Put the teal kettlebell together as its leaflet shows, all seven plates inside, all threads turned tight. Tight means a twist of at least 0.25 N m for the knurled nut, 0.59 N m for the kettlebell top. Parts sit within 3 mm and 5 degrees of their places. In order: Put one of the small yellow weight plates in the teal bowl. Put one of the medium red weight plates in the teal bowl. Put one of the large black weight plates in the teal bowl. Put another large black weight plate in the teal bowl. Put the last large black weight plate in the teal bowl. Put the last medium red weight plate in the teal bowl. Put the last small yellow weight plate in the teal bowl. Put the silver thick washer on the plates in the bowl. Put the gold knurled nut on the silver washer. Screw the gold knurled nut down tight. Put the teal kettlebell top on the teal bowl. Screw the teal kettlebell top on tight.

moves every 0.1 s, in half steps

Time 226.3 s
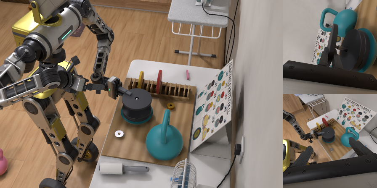C544 R448756535556560557577487438110e349746493 L485833594581500441500600499012e447811695

L498536499
L500534500497500494515
L500516500
L499500502
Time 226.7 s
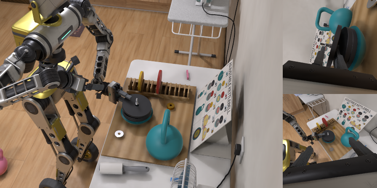C544 R448756535556560557577487438110e349746493 L485840594581498441501600499029e446812693

hold
hold
hold
L490496524
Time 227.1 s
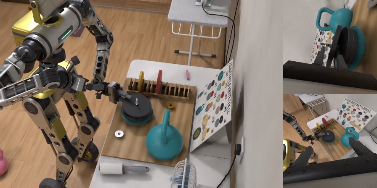C544 R448756535556560557577487438110e349746493 L485840595581497441502600498029e446812692

L483494550500500500507
L477486569503500504500
L479472570503502511500e508452570
L495452547506502523500e519446562
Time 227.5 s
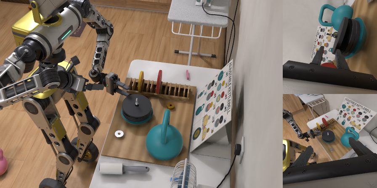C544 R448756535556560557577487438110e349746493 L481835608580503441496600500035e446806704

L515444524510502532500e526448550
L526458516510502537500e531450539
L530472520510502537500
L534482525510502537500
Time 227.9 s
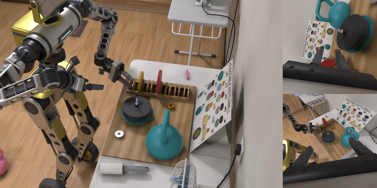C544 R448756535556560557577487438110e349746493 L487826612575529441469595508035e453794713

L535490528512502538500
L538494531512500538500
L540496532512500538500
L540498532512500538500
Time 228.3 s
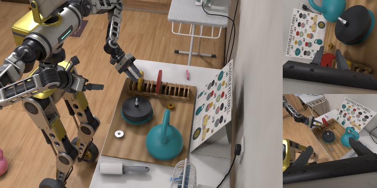C544 R448756535556560557577487438110e349746493 L495825619563554444444581516035e460779719

L540500532512500538500
L540500532510498537500
L539500534510498537500
L539500534512498538500
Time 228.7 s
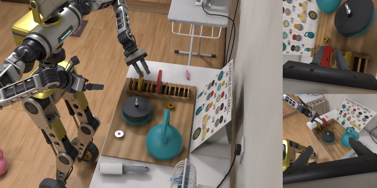C544 R448756535556560557577487438110e349746493 L504825626546574450424561521035e464767722

L540498532511498540500
L538500531509496539500
L537500533509496539500
L535500532511496540500
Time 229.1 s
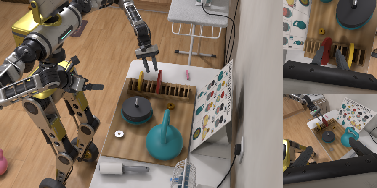C544 R448756535556560557577487438110e349746493 L513824634523587457409535522035e467763721

L536500530510496537500
L536502530510496537500
L534502529510494537500
L528500524507494529500
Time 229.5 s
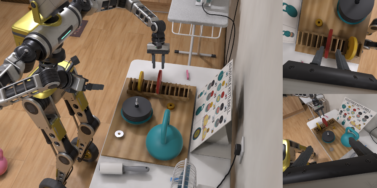C544 R448756535556560557577487438110e349746493 L521824640500593464402508520035e473765715

L520500517507496522500
L511500510
L504500502501500503500
hold
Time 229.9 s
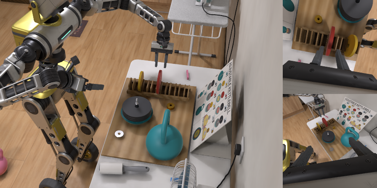C544 R448756535556560557577487438110e349746493 L523824642493594466402500520035e476766712

hold
L499514497
L499528493
L498538487502500501500
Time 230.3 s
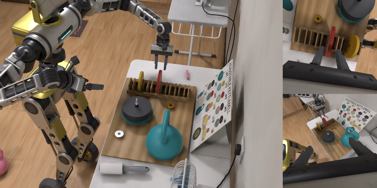C544 R448756535556560557577487438110e349746493 L523828641493594466402500520035e476767711

L499542486
L498538487
L497528489
L498516495
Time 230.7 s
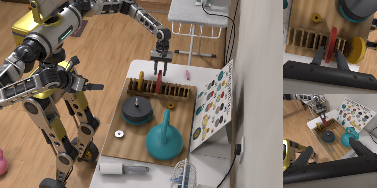C544 R448756535556560557577487438110e349746493 L522836638493594466402500520035e477771708

hold
hold
L500500500500500500464
hold
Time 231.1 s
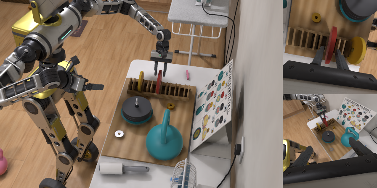C544 R448756535556560557577487438110e349746493 L522836638493594466402500520034e477771708

hold
hold
L500496500
L500476500
L498452499
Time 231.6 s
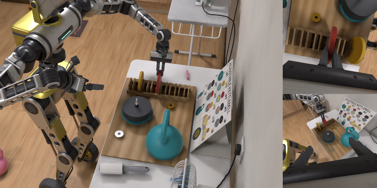C544 R448756535556560557577487438110e349746493 L522835638493594467402500519012e477771708

L498416495497500496500
L495392493495500493500e500458518
L487408482491502482500
L478442473488504471500
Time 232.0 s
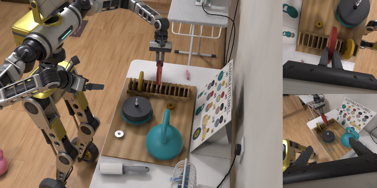C544 R448756535556560557577487438110e349746493 L521817636500594465402508520011e476764712

L473470470489506469500
L474480468488506467500
L474486468488506467500
L471486469488508467500
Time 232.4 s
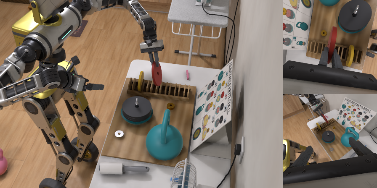C544 R448756535556560557577487438110e349746493 L515814629522588458408533522012e472762717

L471488469488506467500
L469492468488506467500
L469494468488506467500
L469496468489506465500
